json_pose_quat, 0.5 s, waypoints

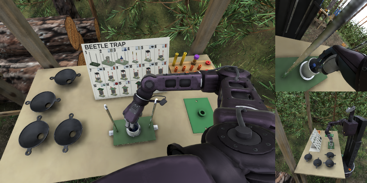R 293 -81 93, -6 10 -99, -50 86 12, 12, tips 13 26 105, 20 52 105, 5 51 105, -8 34 53, -18 33 48. Base. Camera 116 -29 632, 51 -20 -84, -37 -93 0
{"arm": {"position": [0.293, -0.081, 0.093], "rotation": [0.014, 0.258, -0.964, -0.057], "gripper": 0.012, "thumb": [0.013, 0.026, 0.105], "index": [0.020, 0.052, 0.105], "middle": [0.005, 0.051, 0.105], "ring": [-0.008, 0.034, 0.053], "little": [-0.018, 0.033, 0.048]}, "base": [0.000, 0.000, 0.000]}

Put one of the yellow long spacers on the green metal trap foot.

{"arm": {"position": [0.347, -0.175, 0.132], "rotation": [0.052, -0.002, -0.996, -0.067], "gripper": 0.041, "thumb": [0.013, 0.012, 0.105], "index": [0.020, 0.067, 0.105], "middle": [0.005, 0.066, 0.106], "ring": [-0.008, 0.034, 0.055], "little": [-0.017, 0.033, 0.049]}}
